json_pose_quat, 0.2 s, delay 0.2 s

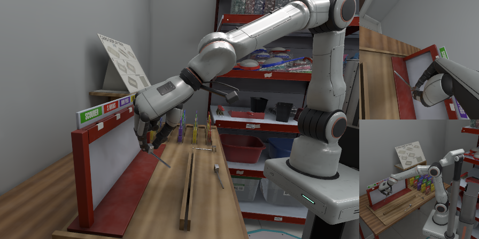R 673 3 158, 12 -39 -91, 96 28 1, 0, tips 22 51 176, 23 80 178, 9 64 89, -15 60 80, -31 59 72. Base. Camera 747 511 356, -28 -93 -24, -96 28 4
{"arm": {"position": [0.673, 0.003, 0.158], "rotation": [0.171, 0.587, 0.782, -0.122], "gripper": 0.000, "thumb": [0.022, 0.051, 0.176], "index": [0.023, 0.080, 0.178], "middle": [0.009, 0.064, 0.089], "ring": [-0.015, 0.060, 0.080], "little": [-0.031, 0.059, 0.072]}, "base": [0.000, 0.000, 0.000]}

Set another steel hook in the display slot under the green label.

{"arm": {"position": [0.708, 0.025, 0.208], "rotation": [0.163, 0.483, 0.855, -0.091], "thumb": [0.023, 0.062, 0.173], "index": [0.024, 0.069, 0.174], "middle": [0.009, 0.063, 0.089], "little": [-0.030, 0.059, 0.073]}}
